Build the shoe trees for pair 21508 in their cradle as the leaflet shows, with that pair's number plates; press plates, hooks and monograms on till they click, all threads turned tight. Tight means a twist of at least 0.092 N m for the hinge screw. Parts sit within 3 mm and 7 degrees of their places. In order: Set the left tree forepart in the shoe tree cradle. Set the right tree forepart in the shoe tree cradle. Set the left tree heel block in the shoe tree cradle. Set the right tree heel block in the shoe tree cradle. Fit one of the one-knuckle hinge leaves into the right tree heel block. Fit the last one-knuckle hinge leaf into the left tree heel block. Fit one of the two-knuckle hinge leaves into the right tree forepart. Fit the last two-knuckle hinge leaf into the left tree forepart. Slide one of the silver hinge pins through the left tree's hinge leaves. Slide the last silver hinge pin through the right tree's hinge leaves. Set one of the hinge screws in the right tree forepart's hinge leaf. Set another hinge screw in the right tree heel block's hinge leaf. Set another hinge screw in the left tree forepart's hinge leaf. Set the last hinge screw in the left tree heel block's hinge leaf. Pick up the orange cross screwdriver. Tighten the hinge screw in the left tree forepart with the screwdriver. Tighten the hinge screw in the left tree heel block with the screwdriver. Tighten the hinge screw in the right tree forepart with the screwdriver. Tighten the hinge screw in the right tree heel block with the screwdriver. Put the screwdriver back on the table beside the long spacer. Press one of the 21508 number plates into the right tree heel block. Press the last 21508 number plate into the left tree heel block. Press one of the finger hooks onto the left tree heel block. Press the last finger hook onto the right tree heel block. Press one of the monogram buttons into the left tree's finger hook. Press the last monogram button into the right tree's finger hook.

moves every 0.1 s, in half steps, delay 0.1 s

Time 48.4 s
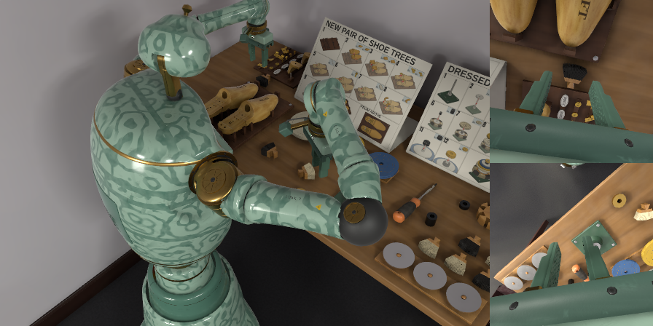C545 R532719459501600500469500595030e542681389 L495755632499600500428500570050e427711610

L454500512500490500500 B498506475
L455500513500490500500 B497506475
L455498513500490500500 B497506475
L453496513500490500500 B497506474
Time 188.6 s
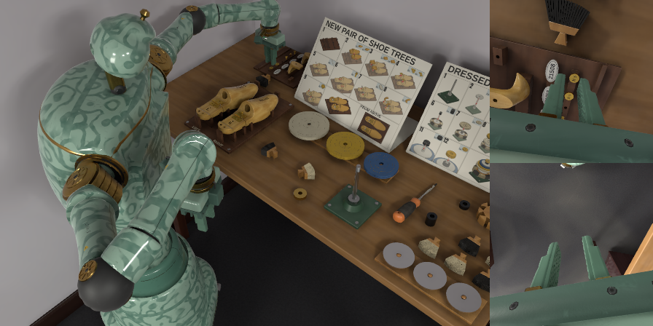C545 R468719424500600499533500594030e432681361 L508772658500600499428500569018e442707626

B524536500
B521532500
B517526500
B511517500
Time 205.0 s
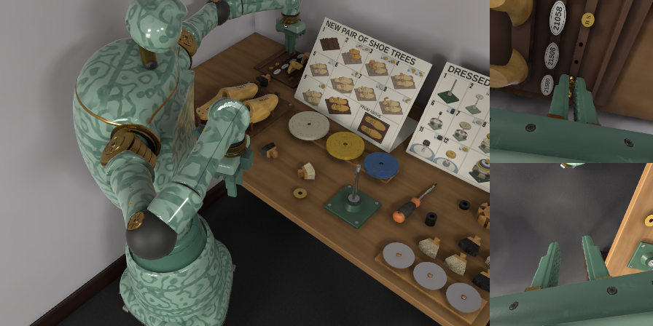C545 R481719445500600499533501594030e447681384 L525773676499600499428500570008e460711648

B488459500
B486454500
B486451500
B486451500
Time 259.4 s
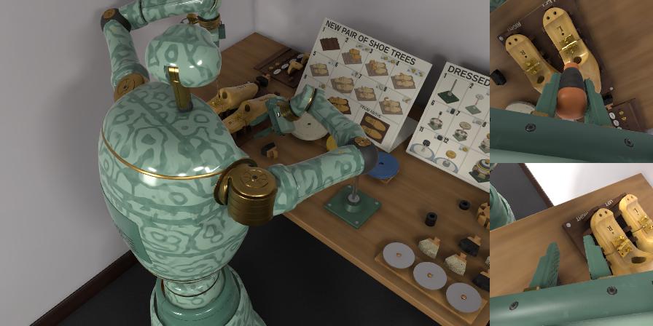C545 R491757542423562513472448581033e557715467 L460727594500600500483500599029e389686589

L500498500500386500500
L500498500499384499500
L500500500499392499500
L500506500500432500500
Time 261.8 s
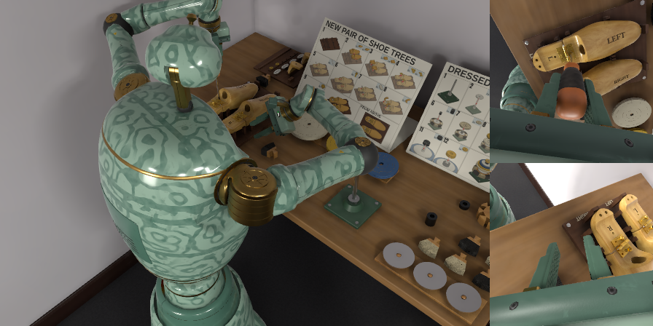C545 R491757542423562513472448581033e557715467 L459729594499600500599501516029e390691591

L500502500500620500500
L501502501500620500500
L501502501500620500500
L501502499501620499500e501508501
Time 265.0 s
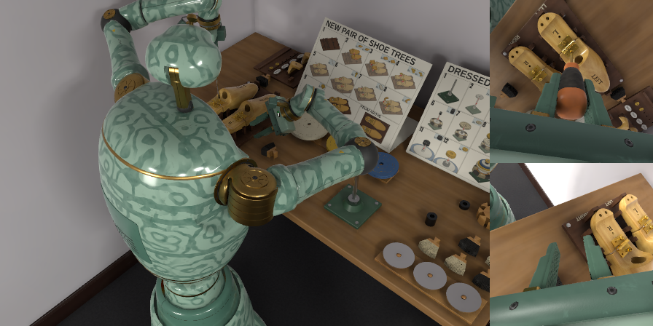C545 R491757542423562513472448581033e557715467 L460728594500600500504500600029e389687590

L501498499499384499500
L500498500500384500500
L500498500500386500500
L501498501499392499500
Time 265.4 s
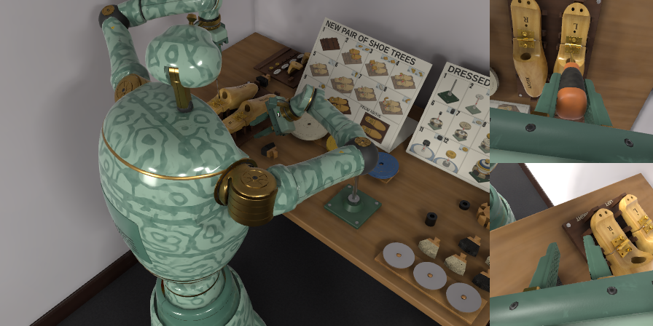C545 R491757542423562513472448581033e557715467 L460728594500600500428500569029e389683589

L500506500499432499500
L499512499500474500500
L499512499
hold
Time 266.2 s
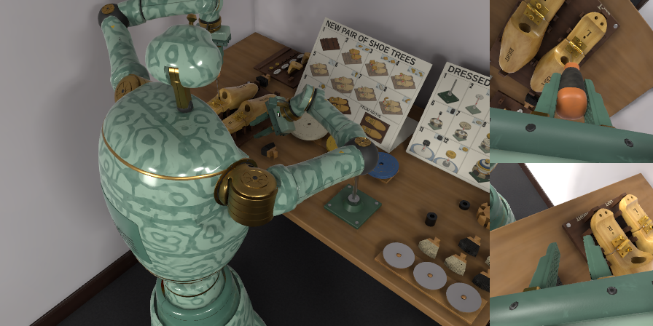C545 R491757542423562513472448581033e557715467 L460729594500600500407500536029e389682588

L499500499500618500500
L497500497500618500500
L497500497500620500500
L499500499500620500500
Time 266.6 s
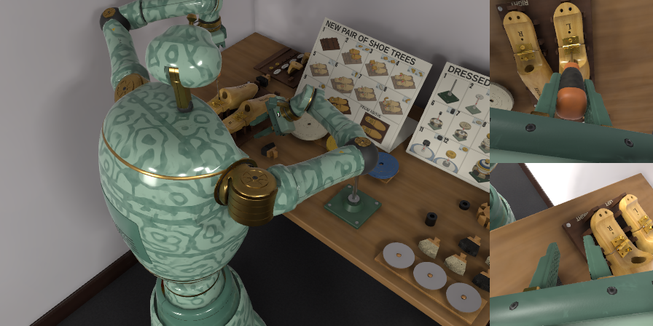C545 R491757542423562513472448581033e557715467 L460730594500600500467500594029e389686589

L499500499500620500500e501506501
L497500500500620500500
L497500500500620500500
L497500500500618500500
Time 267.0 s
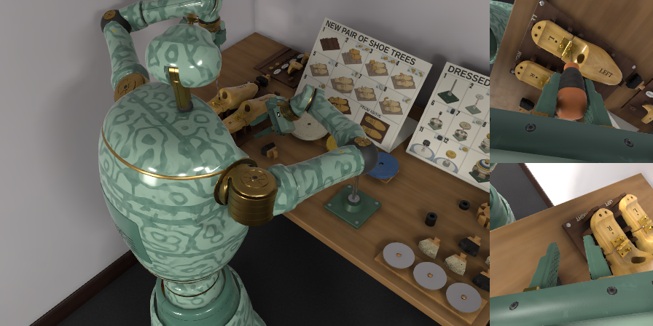C545 R491757542423562513472448581033e557715467 L459730594500600500552500585029e389688590

L499500499501618501500
L500500500503620500500
L500500500500620500500
L499500501500620500500
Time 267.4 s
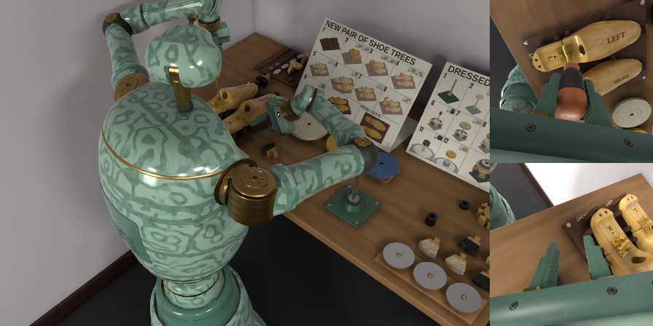C545 R491757542423562513472448581033e557715467 L459730594500600500599500516029e389691590

L500500500500620500500
L500500500501618499500e501506501
L501500499501620499500
L501500499500618500500
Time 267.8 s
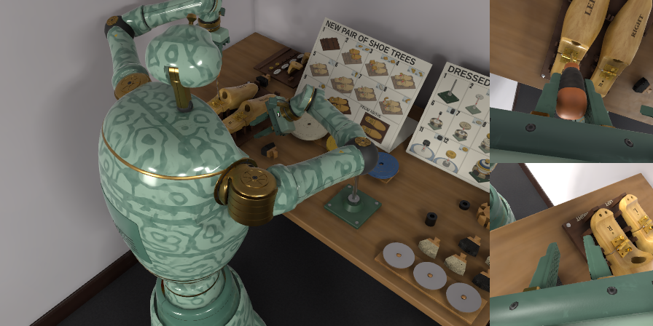C545 R491757542423562513472448581033e557715467 L459730595500600500575500434029e390693591

L503500500500618500500
L501500499500618500500
L501500499501612499500
L500500497500570497500
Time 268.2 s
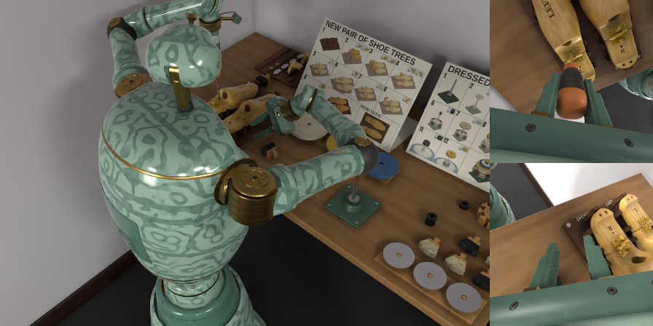C545 R491757542423562513472448581033e557715467 L460730595499600500498500400029e392696592

L500500500499528499500
hold
hold
L500492497501484499500
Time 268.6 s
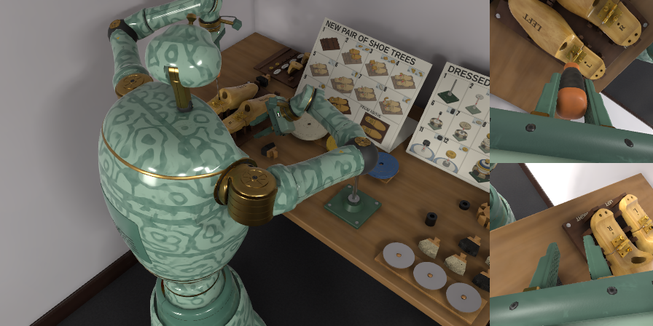C545 R491757542423562513472448581033e557715467 L460730595500600500467500406029e392697592

L500486497500462500500
L499486499499430499500
L497494500500402500500
L497498500500388500500
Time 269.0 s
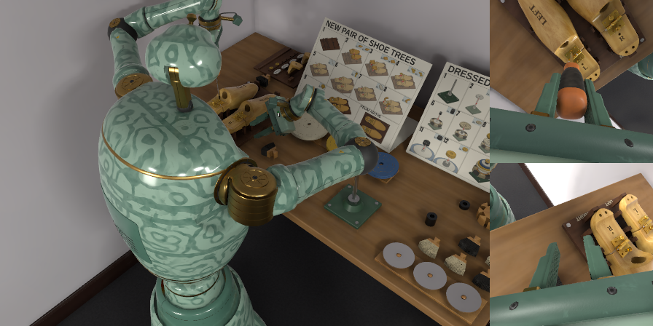C545 R491757542423562513472448581033e557715467 L460728595500600500494500400029e392695592

L497498500500386500500
L499498499500386500500
Re501500499 L497498497500384500500e494482497
L497498497500384500500
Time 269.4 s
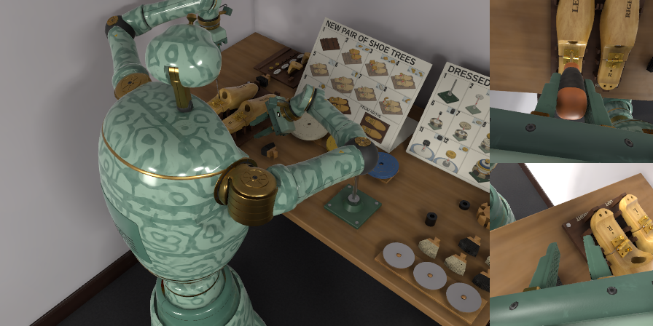C545 R491757542423562513472448581033e557715467 L460728595500600500569500428029e391693591

L499498499500384500500
L499498499499384501500
L500498497497384500500
L500498497500384500500
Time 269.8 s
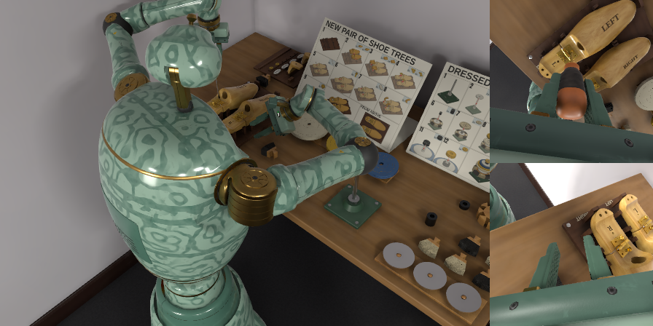C545 R491757542423562513472448581033e557715467 L459728594500600500600500504029e390690590

L500498497500384500500
L500498497500384500500
L500498497500386500500
L500498497500384500500e499482496
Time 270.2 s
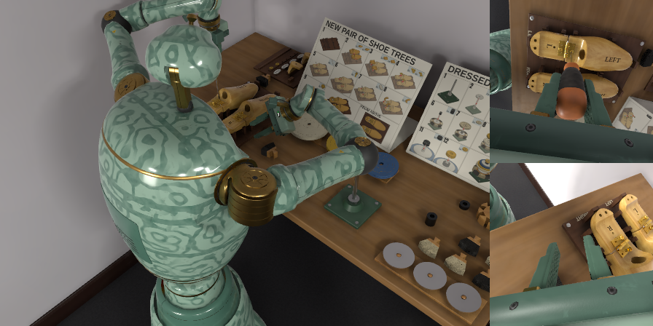C545 R491757542423562513472448581033e557715467 L459728594500600500563500578029e389688590

L501498499500384500500
L501498499499384499500
L501498499499386499500
L500498500500386500500
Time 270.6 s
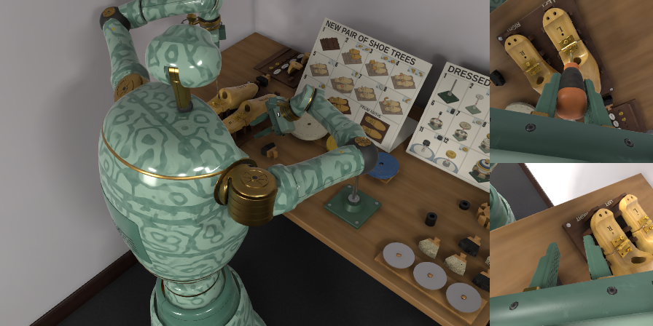C545 R491757542423562513472448581033e557715467 L460728594500600500483500599029e389685589

L501498499500384500500
L501498499499384499500
L500500500499392499500e496480493
L499506501500430500500
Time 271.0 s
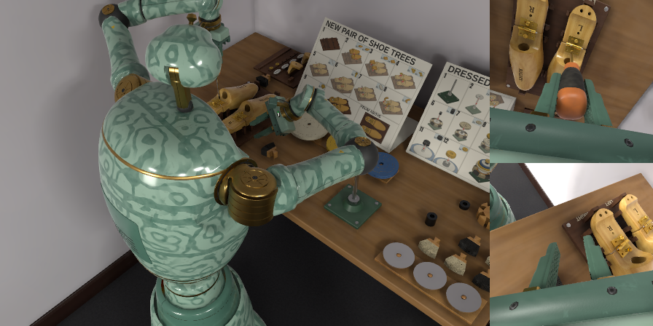C545 R491757542423562513472448581033e557715467 L460728594500600500415500553029e389682588

L500512500
hold
hold
L499500499
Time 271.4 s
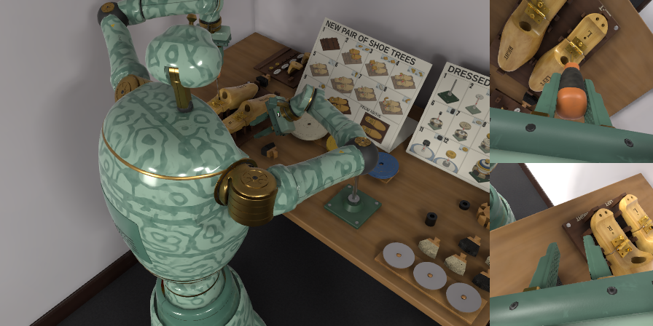C545 R491757542423562513472448581033e557715467 L460730594500600500403500524029e389681588

hold
L499500499500508500500
L499500499500548500500
L499500499500592500500
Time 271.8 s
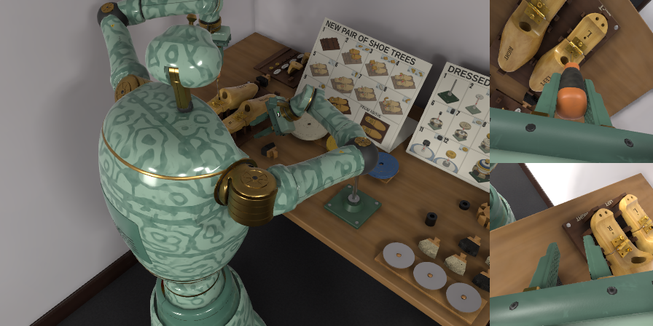C545 R491757542423562513472448581033e557715467 L460730594500600500404500527029e389681588

L499500499500614500500
L499500499500618500500
L499500499500618500500
L497500497500620500500
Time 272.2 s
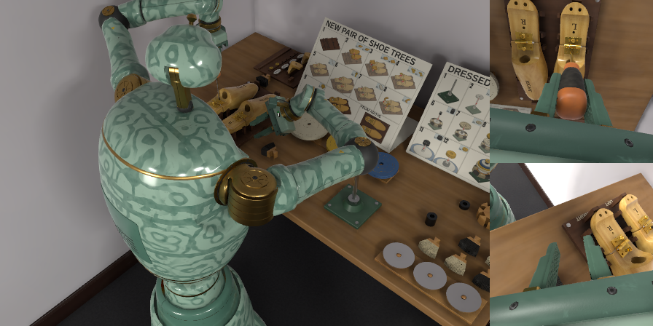C545 R491757542423562513472448581033e557715467 L460730594500600500447500585029e389684589

L497500497500618500500
L499500499500618500500
L499500499500620500500
L499500499500620500500e499508501
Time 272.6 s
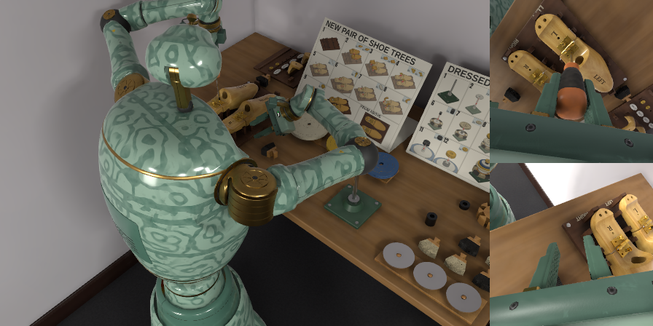C545 R491757542423562513472448581033e557715467 L460730594500600500531500595029e389688590

L497500500500618500500
L497500500500620500500
L500500500500618500500
L500500500501618501500
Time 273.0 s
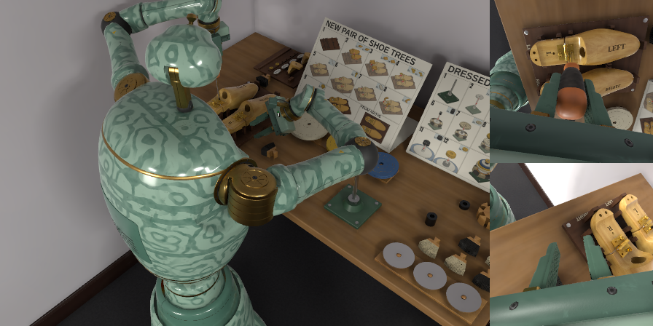C545 R491757542423562513472448581033e557715467 L459730594500600500593500536029e389690590

L500500500501620501500
L500500500500620500500
L500500500500618500500e503508503
L500500500500618500500
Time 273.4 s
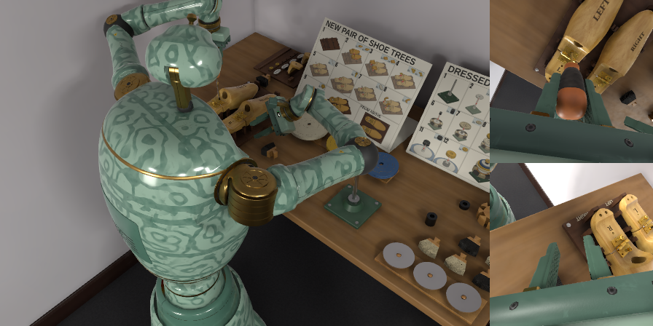C545 R491757542423562513472448581033e557715467 L459730594500600500588500452029e390693591

L501500499500620500500
L501500499500620500500
L501500499500618500500
L501500499499610499500e501508501
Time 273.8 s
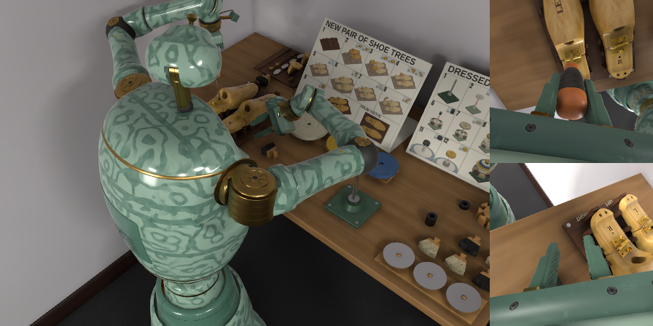C545 R491757542423562513472448581033e557715467 L460730595499600500520500402029e391695591

L501500499499570499500
L500500497499526499500
hold
hold
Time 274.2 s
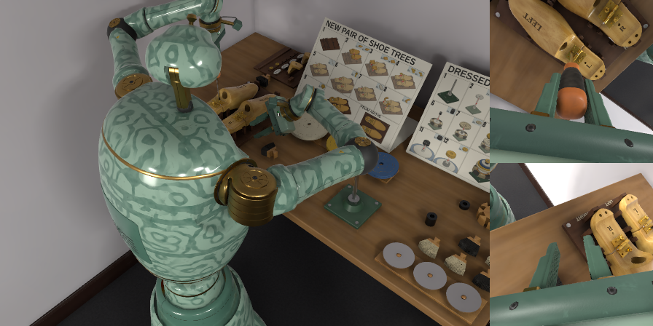C545 R491757542423562513472448581033e557715467 L460730595499600500468500405029e391696592

L500492500499484499500
L500486500499464499500
L499486499500432500500
L497494497500402500500
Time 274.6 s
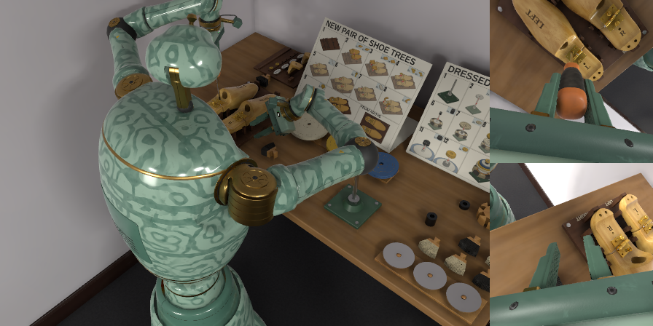C545 R491757542423562513472448581033e557715467 L460729595500600500479500402029e391695591

L497498497500386500500
L497500500500384500500
L497498500500386500500
L499498499500386500500
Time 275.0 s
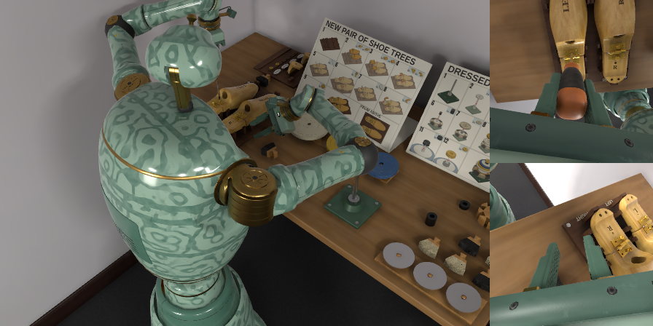C545 R491757542423562513472448581033e557715467 L460728594500600500553500415029e390693591

L497498497500384500500
L497498497500384500500
L499498499500384500500e495480494
L500498497499384501500
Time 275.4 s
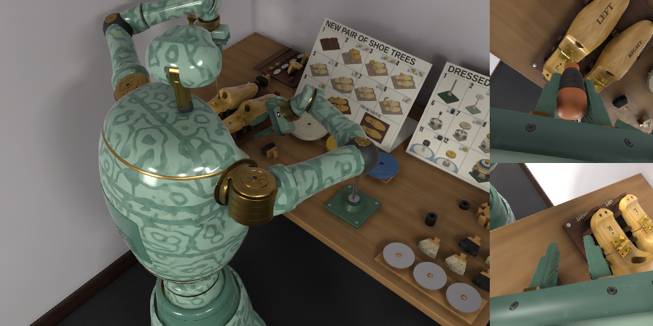C545 R491757542423562513472448581033e557715467 L459728594500600500599500483029e390691590

L500498497499384499500
L500498497499386499500
L499498499500384500500
L500498497499384501500
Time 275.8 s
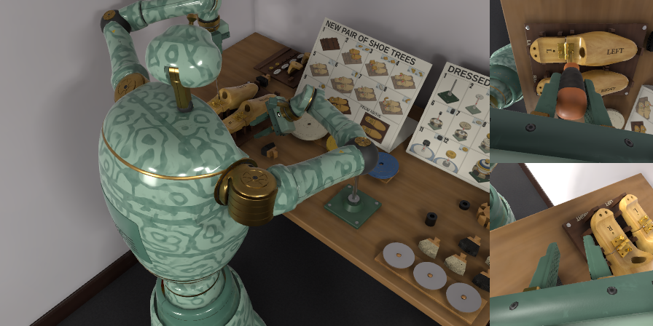C545 R491757542423562513472448581033e557715467 L459728594500600500578500563029e389688590

L502498496500384500500
L501498499500384500500
L501498499499384499500
L501498499499384499500
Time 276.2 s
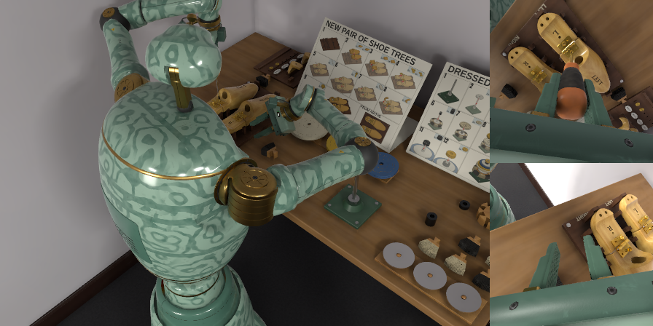C545 R491757542423562513472448581033e557715467 L460728594500600500504500600029e389685589

L501498499500384500500e500478494
L500498500500384500500
L500498500500386500500
L500500500499394499500e501496499
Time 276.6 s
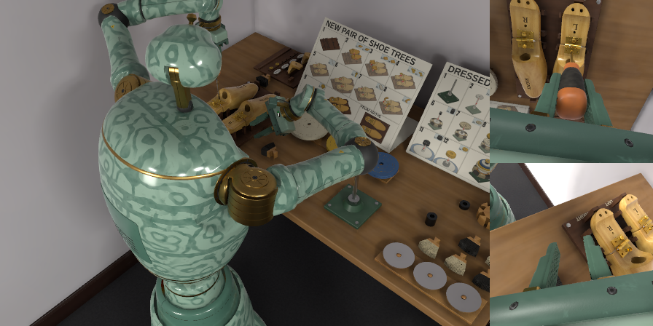C545 R491757542423562513472448581033e557715467 L460728594500600500428500569029e389681588

L501506501500430500500
L500512500
L499510499
hold
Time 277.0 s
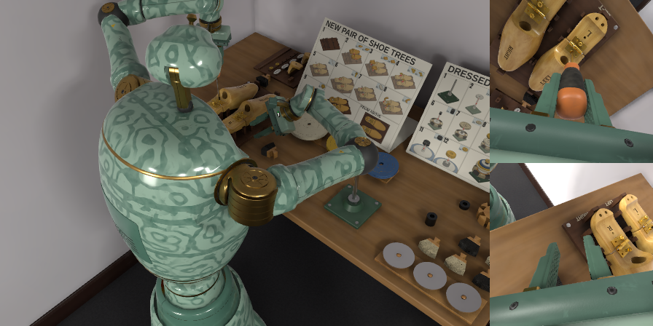C545 R491757542423562513472448581033e557715467 L460730594499600500403499524029e389681588

hold
L500500500500500500500
L500500500500508500500
L500500497500548500500
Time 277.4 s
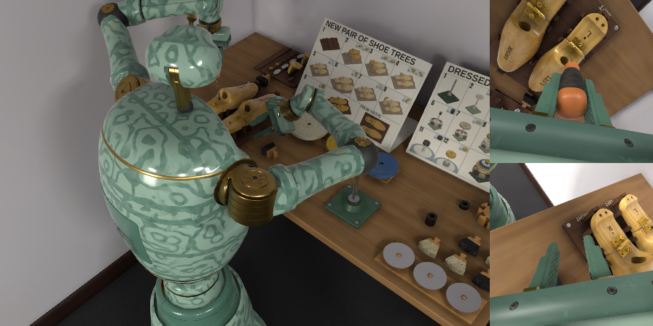C545 R491757542423562513472448581033e557715467 L460730594500600500403500525029e389681588

L500500497500592500500
L497500497500614500500
L497500497500620500500
L497500497500620500500
